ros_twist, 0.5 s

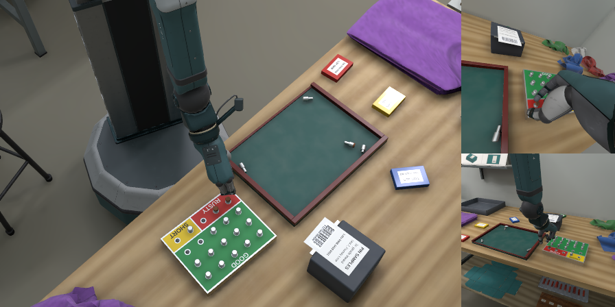R 606 69 68, 2 26 -97, 96 -27 -5, 10, tips 15 29 124, 15 64 126, 6 43 74. Camera 1164 -145 1133, -50 19 -84, 38 93 -1

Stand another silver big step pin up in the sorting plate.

twist: {linear: {x: -0.103, y: 0.080, z: -0.046}, angular: {x: -0.31, y: 0.28, z: 0.68}}
gripper: {position: 0.010}
thumb: {thumb_x: 0.000, thumb_y: 0.000, thumb_z: 0.000}
index: {index_x: 0.000, index_y: 0.000, index_z: 0.000}
middle: {middle_x: 0.000, middle_y: 0.000, middle_z: 0.000}
